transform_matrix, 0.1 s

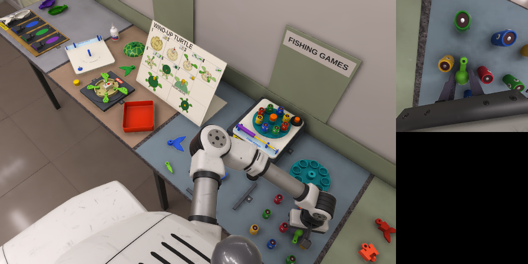R 661 -50 25, 0 1 -100, -59 81 1, 29. Base. Camera 181 -42 1036, 41 42 -81, 73 -68 1
matrix: -0.810 -0.587 -0.001 0.661 -0.587 0.810 0.006 -0.050 -0.003 0.006 -1.000 0.025; gripper: 0.029
base: 0.000 0.000 0.000

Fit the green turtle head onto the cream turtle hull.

matrix: -0.827 -0.562 -0.001 0.668 -0.562 0.827 0.006 -0.044 -0.003 0.006 -1.000 0.065; gripper: 0.020
